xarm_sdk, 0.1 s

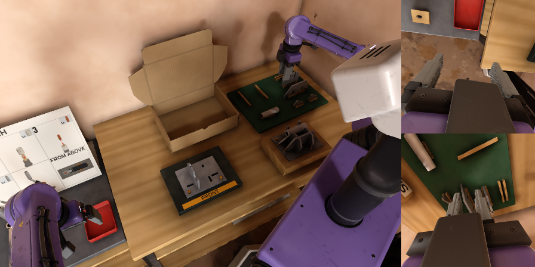R 455 -540 127, 0 1 -100, 83 -56 0, 28. L 523 373 165, 10 -10 -99, -42 -90 5, 94. Base. Camera 104 313 860, 44 -43 -79, -74 -67 -4
right.set_servo_cartesian([455.0, -539.8, 127.5, -179.8, -0.6, 56.1])
right.set_gripper_position(249)
left.set_servo_cartesian([522.5, 372.9, 164.8, 177.2, -7.6, -24.7])
left.set_gripper_position(848)
base.move(0.0, 0.0, 0.0)

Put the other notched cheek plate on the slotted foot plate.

right.set_servo_cartesian([455.0, -611.2, 119.3, -180.1, 0.1, 66.1])
left.set_servo_cartesian([522.7, 373.1, 164.6, 177.2, -7.6, -24.7])
